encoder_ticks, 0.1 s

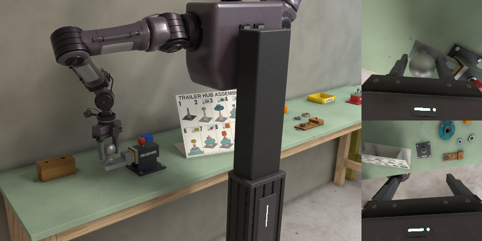R joints 5 144 -9 94 -83 53 90, 355 -500 539, 0 0 -100, 0 -100 0, 110. L joints 61 85 -96 119 -59 -18 143, 299 359 105, -1 0 -100, 40 -92 0, 63. Torso joints 875. Base. Camera -933 838 658, 80 -52 -31, -55 -84 0
2107,3686,1943,3123,1099,2656,3077,110,2737,3015,952,3401,1375,1838,3671,63,875,0,0,2048

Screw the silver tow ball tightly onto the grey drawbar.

2107,3686,1943,3123,1099,2656,3077,110,2726,3013,966,3402,1372,1832,3868,23,875,0,0,2048
